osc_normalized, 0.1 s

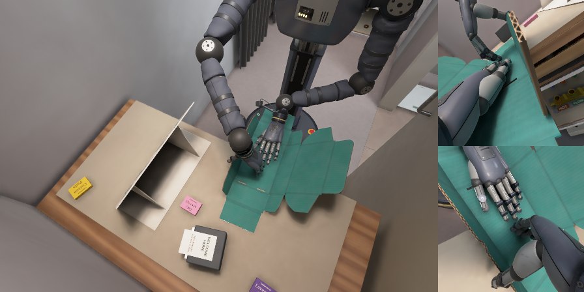R 572 -62 870, 16 -36 -92, -35 85 -39, 96, tips 17 -13 122, 21 98 125, 4 98 125, -13 99 122, -28 98 106. L 440 -13 782, 39 1 -92, -92 -3 -39, 30, tips 55 -104 74, 27 -144 97, 4 -154 101, -18 -146 97, -40 -122 85. Base. Camera 946 65 1782, -40 -24 -89, -41 91 -7

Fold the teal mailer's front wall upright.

[0.000, 0.000, 0.000, -0.014, -0.004, 0.003, -0.69, -0.001, 0.011, 0.001, 0.000, 0.000, 0.000, 0.000, 0.000, 0.000, 0.000, 0.000, 0.000, 0.000, 0.000, 0.000, -0.001, -0.001, 0.018, 0.000, 0.000, 0.000, 0.69, 0.000, 0.000, 0.000, 0.000, 0.000, 0.000, 0.000, 0.000, 0.000, 0.000, 0.008, 0.009, 0.000, 0.000, 0.000, 0.000, 0.000, 0.000]
